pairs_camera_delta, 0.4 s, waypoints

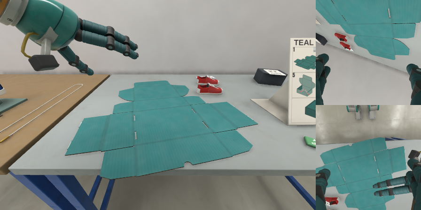R -34 -139 117, 0 85 53, -100 0 0, 126, tips 0 -75 146, 12 74 147, -12 74 147. L -124 -108 289, 44 17 88, -89 21 40, 126, tips 0 75 145, 12 -74 147, -12 -74 147. Base. Head 0 32. Camera 1060, 0 -85 -52

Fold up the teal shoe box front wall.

R: position x=+0 y=+0 z=+0 | L: position x=-41 y=+88 z=-30 rotation rx=-21.2 ry=-17.0 rz=+2.4 | base forward=+0 left=+0 turn_left=+0.0
